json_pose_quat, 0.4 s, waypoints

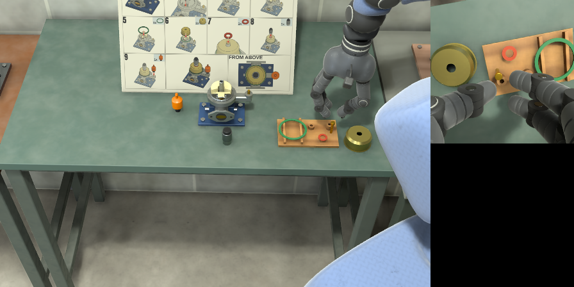R 631 -155 85, 1 10 -100, 54 84 9, 13, tips 0 -18 176, 15 17 178, -15 18 178. Base. Camera -232 378 1070, 64 -18 -75, -28 -96 -1
{"arm": {"position": [0.631, -0.155, 0.085], "rotation": [0.009, -0.279, -0.959, -0.049], "gripper": 0.013, "thumb": [0.000, -0.018, 0.176], "index": [0.015, 0.017, 0.178], "middle": [-0.015, 0.018, 0.178]}, "base": [0.000, 0.000, 0.000]}

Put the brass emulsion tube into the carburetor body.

{"arm": {"position": [0.630, -0.156, 0.078], "rotation": [0.011, -0.279, -0.959, -0.047], "middle": [-0.015, 0.018, 0.177]}}
